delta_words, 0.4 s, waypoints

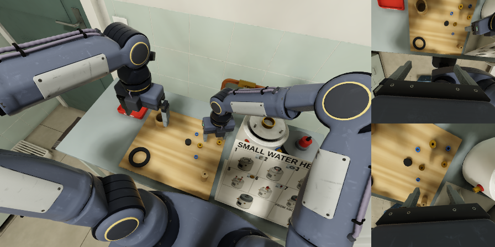R 119 652 376, 0 100 0, 99 0 12, 70. L -112 428 318, 0 100 0, 94 0 -34, 110. Base. Head 20 56. Camera 811, 0 83 56, 100 0 0

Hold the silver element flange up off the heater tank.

R right 113 up 87 away 30 cw 13 L right 0 tipaway 0 B500500500 E499500
